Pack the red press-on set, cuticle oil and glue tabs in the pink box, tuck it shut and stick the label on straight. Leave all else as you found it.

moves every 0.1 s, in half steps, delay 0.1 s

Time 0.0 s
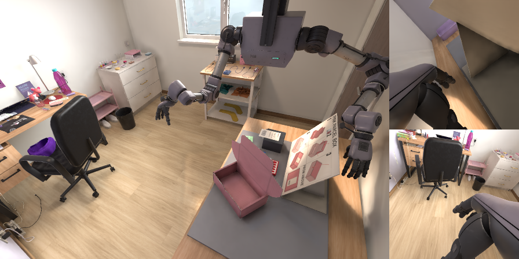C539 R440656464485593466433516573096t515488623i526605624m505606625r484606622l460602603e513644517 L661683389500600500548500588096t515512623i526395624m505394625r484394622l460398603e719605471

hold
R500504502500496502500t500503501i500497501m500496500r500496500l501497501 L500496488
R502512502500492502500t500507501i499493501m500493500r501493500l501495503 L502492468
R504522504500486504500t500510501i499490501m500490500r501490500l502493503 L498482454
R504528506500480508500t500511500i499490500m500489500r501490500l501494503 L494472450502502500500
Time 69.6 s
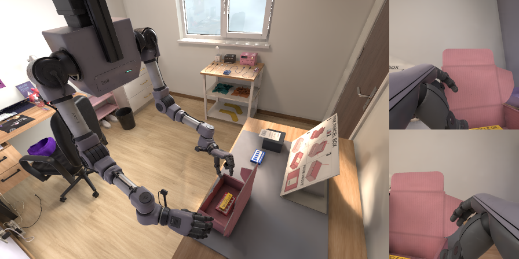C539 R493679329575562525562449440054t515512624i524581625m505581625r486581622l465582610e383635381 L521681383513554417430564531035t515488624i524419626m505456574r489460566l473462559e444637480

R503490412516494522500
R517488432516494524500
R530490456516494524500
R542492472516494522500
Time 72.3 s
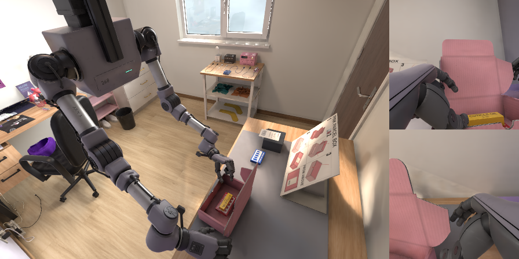C539 R507677315551573546577484439054t515512624i524581625m505581625r486581622l465582610e411615360 L522689382513554417429564530028t519480624i524419626m505456574r489460566l473462559e453635478

Lt492513500
Lt492514500
Lt491515499
R496502500 Lt490516499
Lt490517499
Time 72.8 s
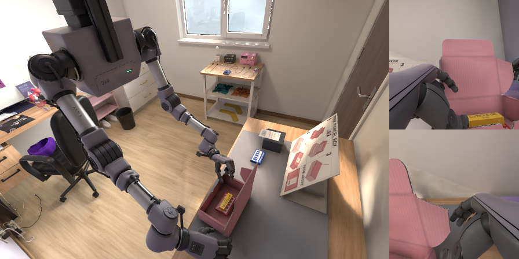C539 R507677315551573546577484439054t515512624i524581625m505581625r486581622l465582610e411615360 L522689382513554417429564530029t519482624i524419626m505456574r489460566l473462559e453635478

Lt489517499
Lt489517498
Lt489517498
R498502508 Lt488517498
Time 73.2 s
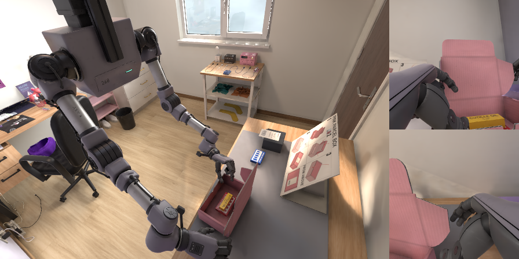C539 R507678315551573546577484439054t515512624i524581625m505581625r486581622l465582610e411615360 L523688381513554417429564530032t517485624i524419626m505456574r489460566l473462559e453635478

R500506522 Lt488517498
R486508534
R462504536 Lt487517497
R448506542 Lt487517497
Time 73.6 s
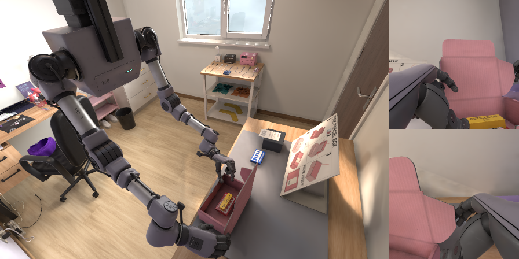C539 R505678319551573546577484439054t515512624i524581625m505581625r486581622l465582610e408619364 L523688381512554417429563530034t517487625i524419626m505456574r489460566l473462559e452635477

R453508554498500496500 Lt487517497
R467512568494502494500 Lt487517497
R485516580490504490500
R513518580488504486500i500497500 Lt487515496
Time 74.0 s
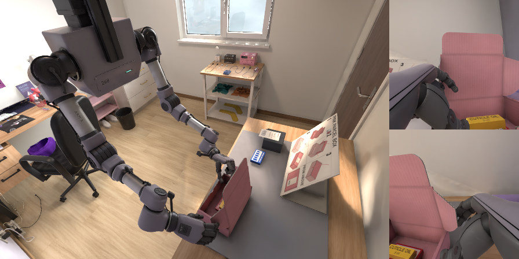C539 R497679330554573542576480438055t515512624i524584625m505581625r486581622l465582610e395631376 L523688381512554417429563530035t516488625i524419626m505456574r489460566l473462559e452635478

R535518572484504486500i500497500 Lt487515496
R551518558484506486500i500496500 Lt487515496
R558520543484506484500 Lt488513496
R564516525484504482500 Lt488511496
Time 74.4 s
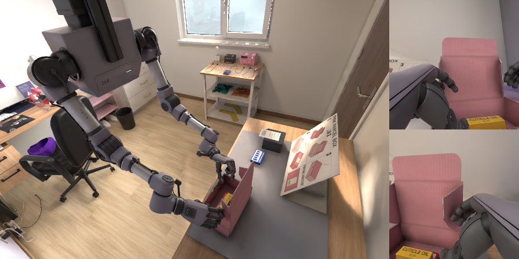C539 R506683343564571531570464438053t515512624i523579625m505581625r486581622l465582610e396634390 L523688381513554417429563530033t516486624i524419626m505456574r489460566l473462559e452635477

R564512507486502484500 Lt488511497
R556508493490502488500i500502500
R544504488494502494500i500502500m500501500
R528502488496502496500i500502500m500502500
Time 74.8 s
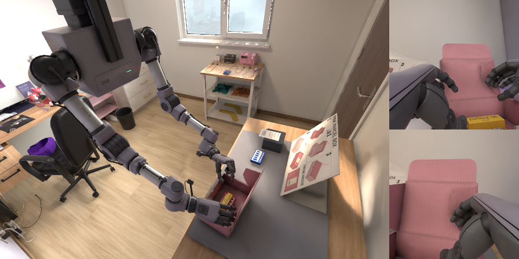C539 R519685343572566523564451440052t515512624i523579625m505579625r486581621l465582610e406628384 L523688381513554417428563530029t516482622i524419626m505456574r489460566l473462559e452636477

R514500494m500503500
Rr500503501
Rr500505501
R484498506500496500500m500504501r499506501
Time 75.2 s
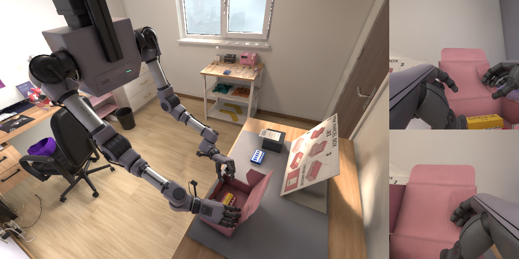C539 R522685342573566521563450440053t515512624i524581625m505580625r486578621l465582610e410624379 L523688381513554417429563530029t516482622i524419626m505456574r489460566l473462559e452635477

R454494518496494496500
R426492535492494490500r500506500
R410492545492494486500r500500499
R416484541492492486500m500499500r500498500
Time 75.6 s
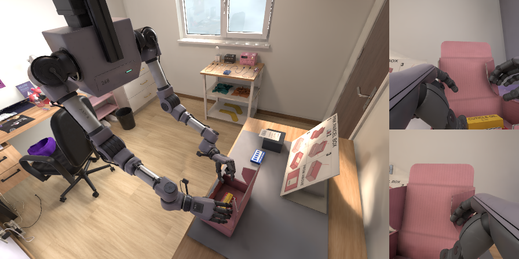C539 R511683347575563521562444445055t515512624i524581625m505583626r486584622l465582610e400631386 L523688381513554417429563530029t516482622i524419626m505456574r489460566l473462559e452636477

R436474525494492488500
R462462510496492490500
R476454504496494494500r500499500
R490442498496496494500
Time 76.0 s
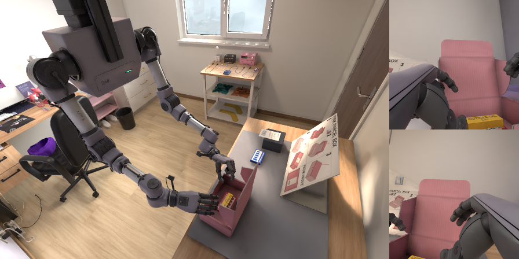C539 R500676351579558522560437451054t515512624i524581625m505582626r486582622l465582610e385637393 L523688381513554417429563530029t516482622i524419626m505456574r489460566l473462559e452635477

R508430492498498494500
R520420488496502494500
R526410486494504494500
R530406484494502494500
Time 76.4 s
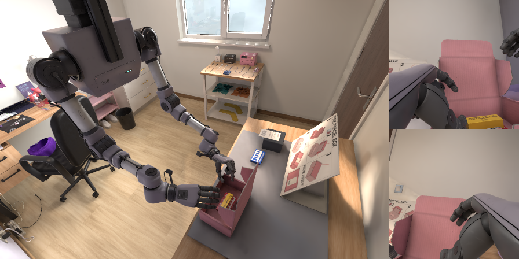C539 R503660348581555520557433453054t515512624i524581625m505582626r486582622l465582610e385637396 L523688381513554417429563530029t516482622i524419626m505456574r489460566l473462559e452635477

R534404482496502494500
R536408480494504494500
R540410476492506492500
R542424474492504492500
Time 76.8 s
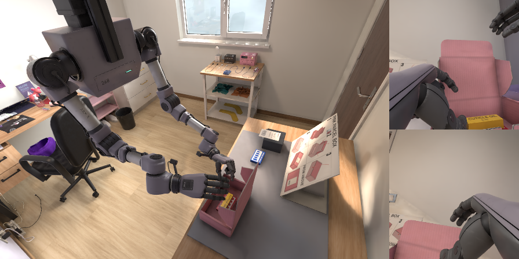C539 R511639343584552515553428455054t515512624i524581625m505582626r486582622l465582610e393635397 L523688381513554417429563530029t516482622i524419626m505456574r489460566l473462559e452635477

R544444474492504492500
R548464472492506492500
R550488472492506490500
R550500472492504490500
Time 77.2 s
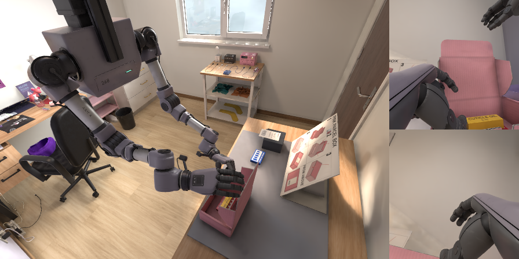C539 R521628337587548510547423458054t515512624i524581625m505582626r486582622l465582610e403631392 L523688381513554417429563530029t516482622i524419626m505456574r489460566l473462559e452636477

R542506474492504492500
R528506482494504496500
hold
R500504500
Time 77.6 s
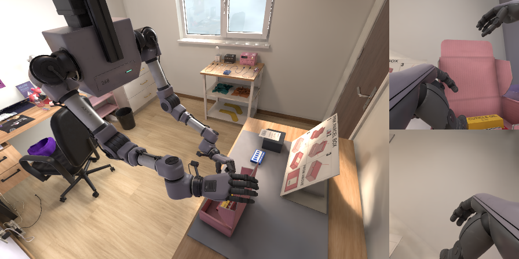C539 R530628332590544505542418461054t515512624i524581625m505582626r486582622l465582610e409626384 L523688381513554417429563530029t516482622i524419626m505456574r489460566l473462559e452636477

R498502502500500500500
R498502502
hold
hold
hold
